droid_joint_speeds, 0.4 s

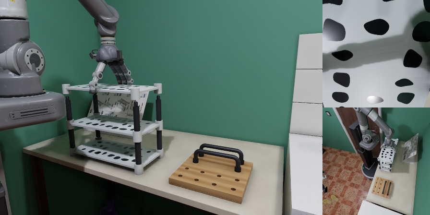R joints -32 -6 -27 136 -19 58 -25, 390 22 314, 0 0 -100, 96 29 0, 152, tips 0 -104 169, 30 101 171, 0 101 172, -30 101 172. Torso joints 881. Camera -94 -797 410, 67 71 -20, 72 -69 -2

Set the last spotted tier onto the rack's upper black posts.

[0.00, 0.02, 0.00, 0.01, 0.01, -0.03, 0.01, 0.00, 0.000, 0.000, 0.000, 0.000, 0.000, 0.000, 0.000, 0.000, 0.000, 0.000, 0.000, 0.000, 0.000]
